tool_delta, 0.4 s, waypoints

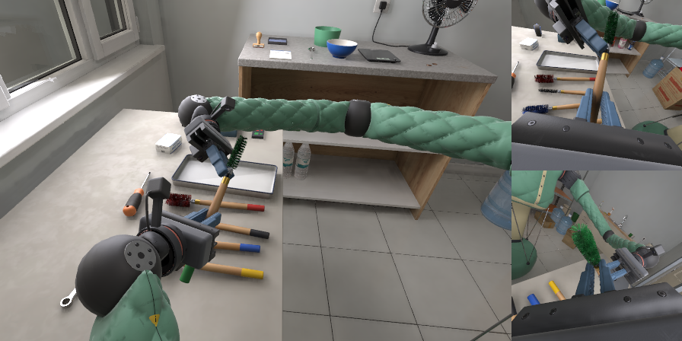R -46 333 446, 40 15 -90, -53 -77 -37, 11. L -69 378 365, 35 41 84, 93 0 -38, 16. Camera 577, 3 59 81, 100 -4 0

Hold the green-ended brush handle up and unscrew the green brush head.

R504510505582499433489 L500501500500499500484
